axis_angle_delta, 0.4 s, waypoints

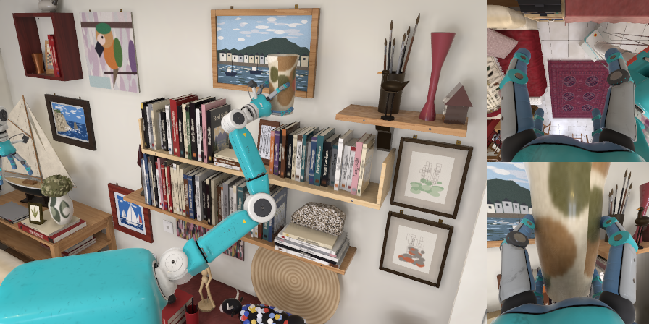R 304 -680 1200, 42 -86 27, -56 -48 -68, 114, tips 0 -65 125, 63 0 124, 0 62 124, -63 0 124. L 457 282 936, 0 0 -100, 0 -100 0, 126, tips 0 73 123, 73 0 123, 0 -73 123, -73 0 123. Camera -906 -246 1450, 90 -23 -36, -24 -97 0

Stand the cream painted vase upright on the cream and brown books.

right position: 10.1 11.2 -6.0; rotation: 0.01 0.00 1.00 14.4; gripper: 9.9; thumb: 0.0 3.9 0.0; index: -6.2 -0.4 -1.3; middle: -0.2 -6.2 -1.3; ring: 6.5 -0.4 -1.5
left position: 0.0 0.0 0.0
